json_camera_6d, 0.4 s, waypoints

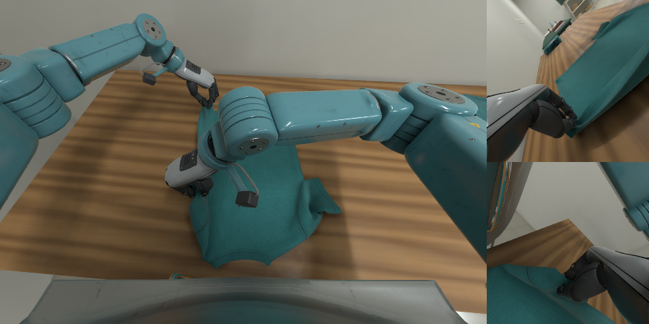R -100 66 394, 0 53 85, -100 0 0, 0, tips 14 35 125, 21 48 125, 8 51 125. L -120 -187 589, 0 50 87, -100 7 -4, 0, tips 14 -46 122, 22 -54 125, 2 -54 125. Base. Head 0 58. Camera 463, 0 -53 -85
{"right": {"position": [-0.100, 0.066, 0.394], "rotation": [0.000, 0.851, -0.526, -1.000, 0.000, 0.001], "gripper": 0.000, "thumb": [0.014, 0.035, 0.125], "index": [0.021, 0.048, 0.125], "middle": [0.008, 0.051, 0.125]}, "left": {"position": [-0.120, -0.187, 0.589], "rotation": [0.078, 0.863, -0.499, -0.997, 0.067, -0.041], "gripper": 0.000, "thumb": [0.014, -0.046, 0.122], "index": [0.022, -0.054, 0.125], "middle": [0.002, -0.054, 0.125]}, "base": [0.000, 0.000, 0.000], "head": [0.001, 1.014]}

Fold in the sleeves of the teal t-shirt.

{"right": {"position": [-0.094, 0.066, 0.394], "rotation": [-0.003, 0.848, -0.531, -1.000, -0.002, 0.003], "gripper": 0.000, "thumb": [0.019, 0.073, 0.106], "index": [0.018, 0.025, 0.112], "middle": [0.005, 0.038, 0.119]}, "left": {"position": [-0.118, -0.186, 0.591], "rotation": [0.079, 0.864, -0.497, -0.997, 0.068, -0.041], "gripper": 0.000, "thumb": [0.019, -0.072, 0.107], "index": [0.019, -0.033, 0.114], "middle": [0.004, -0.043, 0.119]}, "base": [0.000, 0.000, 0.000], "head": [-0.005, 1.010]}
